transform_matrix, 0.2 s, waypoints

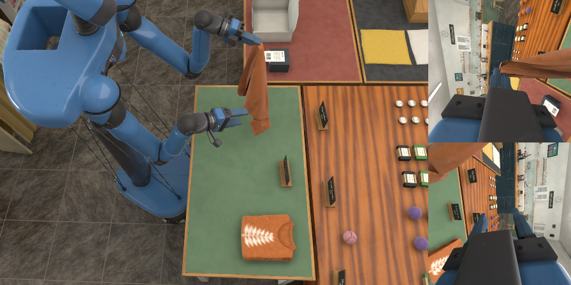R 534 -148 534, 86 36 -37, 35 13 93, 57. L 593 123 640, 92 -20 -33, -33 8 -94, 4. Base. Camera 508 -812 1699, -6 43 -90, 100 3 -5
right matrix: -0.381 0.348 0.857 0.534 0.924 0.127 0.359 -0.148 0.016 0.929 -0.370 0.534; gripper: 0.057
left matrix: -0.213 -0.325 0.921 0.593 -0.977 0.079 -0.198 0.123 -0.008 -0.942 -0.335 0.640; gripper: 0.004
base: 0.000 0.000 0.000

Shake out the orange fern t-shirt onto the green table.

right matrix: -0.461 0.308 0.832 0.520 0.886 0.113 0.449 -0.173 0.044 0.944 -0.326 0.499
left matrix: -0.221 -0.359 0.907 0.598 -0.975 0.083 -0.205 0.112 -0.002 -0.930 -0.368 0.646; gripper: 0.006
